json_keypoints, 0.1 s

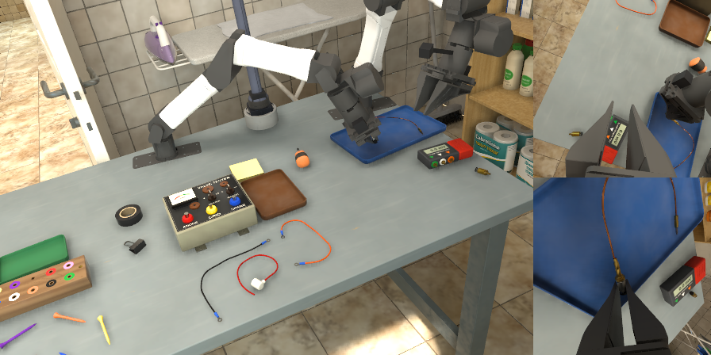R 292 237 856, 12 44 -89, 18 87 46, 11. L 445 285 1002, 16 -46 -88, -94 -35 2, 24. Camera 1297 -189 1515, -82 11 -57, 23 96 -14
{"right": {"points": [278.1, 183.8, 962.4, 289.2, 223.6, 848.6, 294.9, 250.7, 862.9]}, "left": {"points": [426.9, 340.0, 1107.1, 424.6, 277.5, 1002.3, 466.3, 293.0, 1001.7]}}

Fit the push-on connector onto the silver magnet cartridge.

{"right": {"points": [278.8, 185.9, 953.4, 289.6, 227.0, 840.7, 293.6, 245.7, 849.9]}, "left": {"points": [427.0, 340.1, 1107.1, 424.6, 277.5, 1002.4, 466.3, 293.0, 1001.6]}}
